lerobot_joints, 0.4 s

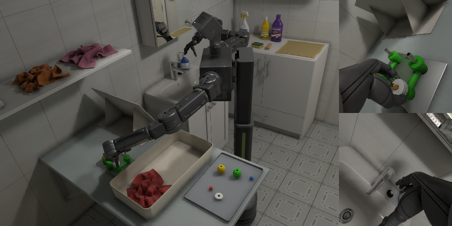R joints 92 130 -82 127 -100 65 -155, 273 -535 207, 0 0 -100, 90 -43 0, 81, tips 13 -10 103, 18 89 104, 3 90 105, -11 90 102, -24 88 86. L joints 81 63 -100 45 138 -68 -86, 539 505 62, 0 0 -100, -59 80 0, 30, tips 13 -18 104, 20 -61 105, 5 -61 104, -8 -35 48, -18 -35 43. Torso joints 741. Base. Camera -35 1464 1038, 22 -80 -55, -98 -18 -11
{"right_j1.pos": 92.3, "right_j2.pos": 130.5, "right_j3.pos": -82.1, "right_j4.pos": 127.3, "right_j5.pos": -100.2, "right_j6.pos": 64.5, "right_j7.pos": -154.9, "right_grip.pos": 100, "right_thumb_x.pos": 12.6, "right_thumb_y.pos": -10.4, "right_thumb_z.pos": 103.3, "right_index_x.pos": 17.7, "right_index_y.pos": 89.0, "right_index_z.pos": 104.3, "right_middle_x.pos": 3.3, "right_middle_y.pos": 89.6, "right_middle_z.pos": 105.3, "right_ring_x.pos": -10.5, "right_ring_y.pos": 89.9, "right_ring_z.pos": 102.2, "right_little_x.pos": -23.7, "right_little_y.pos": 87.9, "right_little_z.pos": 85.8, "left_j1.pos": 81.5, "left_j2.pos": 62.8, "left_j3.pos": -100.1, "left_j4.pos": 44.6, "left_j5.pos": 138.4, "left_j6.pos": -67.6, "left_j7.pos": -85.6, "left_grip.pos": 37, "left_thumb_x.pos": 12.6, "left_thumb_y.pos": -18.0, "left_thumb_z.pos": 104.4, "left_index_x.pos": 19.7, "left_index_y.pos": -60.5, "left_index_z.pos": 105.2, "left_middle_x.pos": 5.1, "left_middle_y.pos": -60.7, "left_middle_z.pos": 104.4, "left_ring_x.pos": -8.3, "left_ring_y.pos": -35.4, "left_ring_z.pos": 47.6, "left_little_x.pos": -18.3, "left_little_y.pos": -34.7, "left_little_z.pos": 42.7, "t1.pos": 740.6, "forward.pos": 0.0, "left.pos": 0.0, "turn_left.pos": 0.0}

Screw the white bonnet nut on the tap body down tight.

{"right_j1.pos": 92.3, "right_j2.pos": 130.5, "right_j3.pos": -82.1, "right_j4.pos": 127.3, "right_j5.pos": -100.2, "right_j6.pos": 64.5, "right_j7.pos": -154.9, "right_grip.pos": 100, "right_thumb_x.pos": 12.5, "right_thumb_y.pos": -10.3, "right_thumb_z.pos": 103.3, "right_index_x.pos": 17.8, "right_index_y.pos": 89.0, "right_index_z.pos": 104.3, "right_middle_x.pos": 3.3, "right_middle_y.pos": 89.6, "right_middle_z.pos": 105.3, "right_ring_x.pos": -10.6, "right_ring_y.pos": 89.9, "right_ring_z.pos": 102.2, "right_little_x.pos": -23.7, "right_little_y.pos": 87.8, "right_little_z.pos": 85.8, "left_j1.pos": 83.9, "left_j2.pos": 69.6, "left_j3.pos": -102.5, "left_j4.pos": 58.7, "left_j5.pos": 132.5, "left_j6.pos": -52.8, "left_j7.pos": -65.4, "left_grip.pos": 36, "left_thumb_x.pos": 12.5, "left_thumb_y.pos": -16.8, "left_thumb_z.pos": 104.5, "left_index_x.pos": 19.7, "left_index_y.pos": -61.5, "left_index_z.pos": 105.3, "left_middle_x.pos": 5.1, "left_middle_y.pos": -61.6, "left_middle_z.pos": 104.5, "left_ring_x.pos": -8.2, "left_ring_y.pos": -34.7, "left_ring_z.pos": 47.4, "left_little_x.pos": -18.0, "left_little_y.pos": -34.7, "left_little_z.pos": 42.6, "t1.pos": 740.7, "forward.pos": 0.0, "left.pos": -0.1, "turn_left.pos": 0.0}
